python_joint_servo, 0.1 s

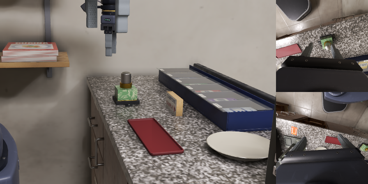R joints 6 -11 15 99 -17 94 8, 306 -267 309, 0 0 -100, 0 100 0, 110. L joints -6 36 4 67 -22 81 -25, 561 202 185, 0 0 -100, 63 78 0, 62. Torso joints 524. Camera 10 -859 348, 51 82 -25, 85 -52 3
right.servo_j([0.103, -0.194, 0.258, 1.733, -0.297, 1.646, 0.137])
right.gripper.move(0.110)
left.servo_j([-0.103, 0.636, 0.071, 1.163, -0.389, 1.414, -0.440])
left.gripper.move(0.062)
torso.move(0.524)

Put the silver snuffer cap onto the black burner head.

finish()
